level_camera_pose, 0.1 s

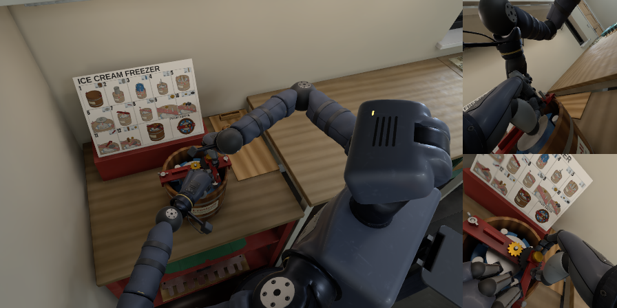R -20 814 628, 0 100 0, -38 0 93, 38, tips 14 21 124, 24 76 125, 7 73 125, -10 41 63, -22 40 57. L -14 831 542, 31 74 59, -34 67 -66, 0, tips 21 -44 80, 18 -48 125, 6 -44 74, -10 -40 67, -22 -39 60. Base. Camera 1063, 5 78 62, 100 -6 0
R495703407500600500462500593038t500500500i500500500m500500500r500500500l500500500 L497708386531574559466567434000t500500500i500500500m500500500r500500500l500500500 B500500500

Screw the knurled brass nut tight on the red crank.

R494703408500600500459500591037i500498500r500500501l500501501 Lt501499500m500500501l499500501
